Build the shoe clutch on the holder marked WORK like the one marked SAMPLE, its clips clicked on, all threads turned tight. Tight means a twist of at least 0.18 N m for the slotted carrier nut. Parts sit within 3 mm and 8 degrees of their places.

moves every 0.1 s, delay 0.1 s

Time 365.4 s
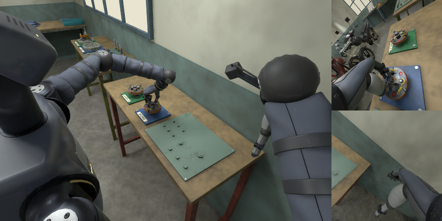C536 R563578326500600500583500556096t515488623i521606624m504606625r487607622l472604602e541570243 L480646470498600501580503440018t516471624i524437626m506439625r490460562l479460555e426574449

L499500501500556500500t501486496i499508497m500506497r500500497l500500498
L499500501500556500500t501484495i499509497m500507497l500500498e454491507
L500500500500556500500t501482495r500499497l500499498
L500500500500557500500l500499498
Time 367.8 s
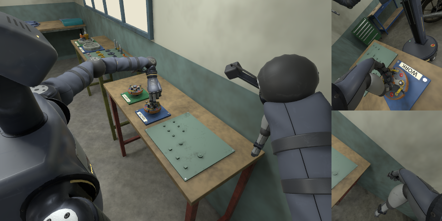C536 R563578327500600500583500556096t515488623i521606624m504606625r487607622l472604602e541571244 L481646470501600497490503599018t515471624i524437625m506439625r490457556l478458551e418585451

L499500500500531501500t500496499i500501500m500501500
Lt499500500i500498500m500498500
Lt499502500i500497500m500496500
Lt499503500i500496500m500496500
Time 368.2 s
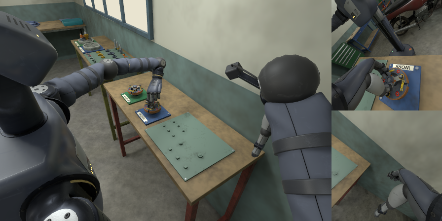C536 R563578327500600500583500556096t515488623i521606624m504606625r487607622l472604602e541571243 L481646470500600497527503596022t515474624i524436625m506437625r490457556l478458551e433585446

Lt500503499i500496500m500496500
L500500500501500500500i500497500m500497500
Lt500501500i500497500m500496500r500501502l500501501
Lr500502506l501502505
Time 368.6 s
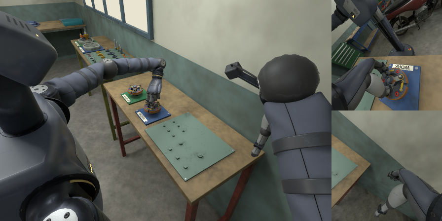C536 R563578326500600500583500556096t515488623i521606624m504606625r487607622l472604602e541571243 L480646470499600498528503596029t515476624i524432625m506433625r490457556l478459551e433585446

Li500499500r500501505l500501504
Lr500501503l500501503
Lr501502503l500500502
Lr501502504
L500499500500498500500l501500502
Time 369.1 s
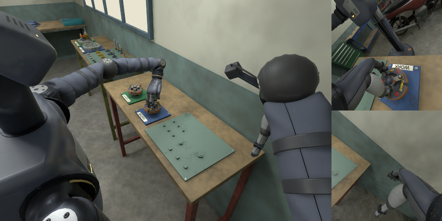C536 R563578327500600500583500556096t515488623i521606624m504606625r487607622l472604602e541571243 L480646470499600498527503596031t515476624i524430625m506431625r490459561l478460555e433585446

L500498500500490500500r500499503l501501503
L500497500500478500500l501501503
L499498501500463500500l500500502
L499499501500452500500l500500501e446497513
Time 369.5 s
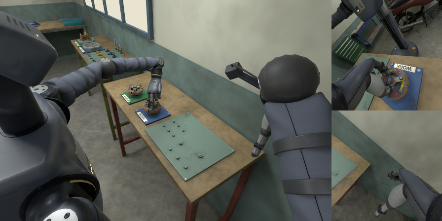C536 R563578326500600500583500556096t515488623i521606624m504606625r487607622l472604602e541571243 L481646470499600498511502599031t515476624i524430625m506431625r491460566l479461559e429585448

L498500500500447499500
L498500500500445499500e433494506
L499499500500445499500
L500499499500447499500
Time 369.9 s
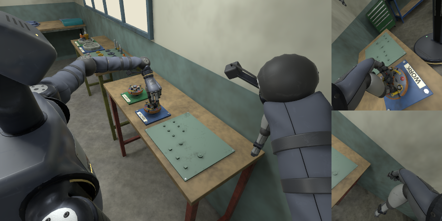C536 R563578327500600500583500556096t515488623i521606624m504606625r487607622l472604602e541571243 L480646471501600499439502579031t515476624i524430625m506431625r490460566l479461560e404583452

Re500500500 L500499499500453499500e458490495
L499500500500459499500
L500500500500463499500
L500500499500466500500
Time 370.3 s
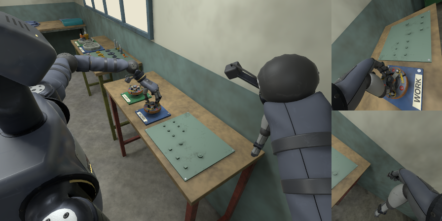C536 R563578326500600500583500556096t515488623i521606624m504606625r487607622l472604602e541571243 L480646471502600500401502513031t515476624i524430625m506431625r490460566l479461560e383579450

L500500499500468500500
L500500499500469499500
L500500499500468500500
L500500500500466500500
